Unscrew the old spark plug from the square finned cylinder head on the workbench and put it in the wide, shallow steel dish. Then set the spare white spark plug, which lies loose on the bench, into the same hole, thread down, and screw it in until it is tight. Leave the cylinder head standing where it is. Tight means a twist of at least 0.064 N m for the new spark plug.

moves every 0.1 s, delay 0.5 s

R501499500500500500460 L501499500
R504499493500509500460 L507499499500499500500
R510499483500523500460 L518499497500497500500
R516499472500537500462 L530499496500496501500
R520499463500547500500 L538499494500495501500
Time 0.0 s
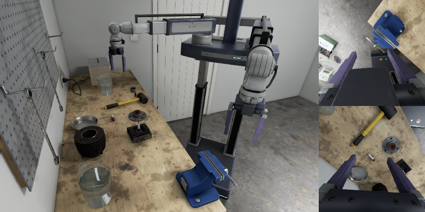C531 R439607539500600500591500458080e463544547 L573607377500600500409500542080e583544400

R522499459500553500500 L542499494500494500500
R522499458500555500500 L541499494500493500500
R522499459500555500500 L541499494500493500500
R522499458499555500500 L542499493500493500500
R522499459499555500500 L537499494500494499500
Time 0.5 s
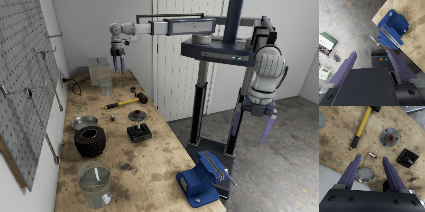C531 R444607529500600500562500421047e468544538 L583607375499600500407500537080e593544399

R522499459499555500500 L530499496500496499500
R522499458500556500500 L519499498500497500500
R521499459500555500500
R521499459499555500500 L501499500
R521499459499555500500
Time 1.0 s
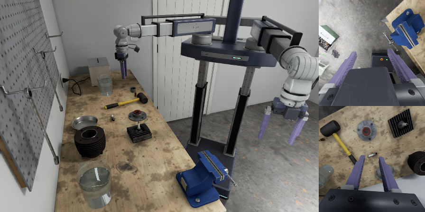C531 R456607507500600500470500405036e477544521 L604607372500600500403500526080e611544396

R521499460499555500500
R522499460500555500500
R520499464500550500500
R516499471499540500500
R510499482499526500500
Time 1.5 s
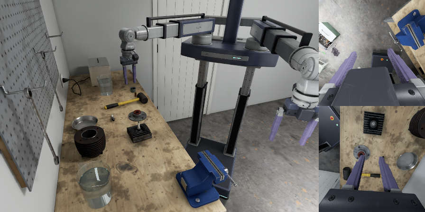C531 R467607486500600500404500472036e486544502 L609607371500600500403500523080e615544396

R504499493
R501499499500503500500
hold
hold
hold
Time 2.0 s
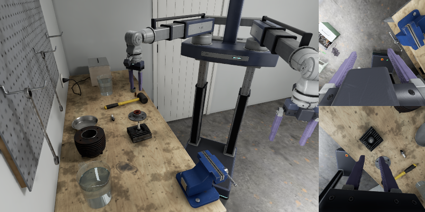C531 R475607469500600500411500546036e492544488 L609607371500600500403500523080e615544396

hold
L501499501
R500499502
hold
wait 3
R500502500e499504500 L500502501e499504500
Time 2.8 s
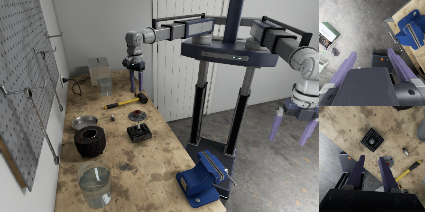C531 R476607469500600500413500548036e492544488 L609607371500600500403500523080e615544396

R500508500e499509500 L500508501e499509500
R501515501e500516500 L500515501e499516500
R501521501e500520501 L500521500e500520500
R501526501e500523500 L501526500e500523500
R500530500e499524500 L501530500e500524500
R500528500e499523500 L501528501e500523500
R500529500e499523500 L500529501e499523500
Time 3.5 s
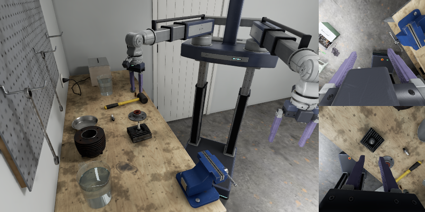C531 R475610469500600500413500548036e492547488 L609610371500600500403500523080e615547396

R500528501e500523500 L500528501e499523500
R501529501e500523501 L500529501e499523500
R501529501e500523501 L500529501e500523500
R500529501e499523500 L500529500e500523500
R500528500e499523500 L500528500e500523500
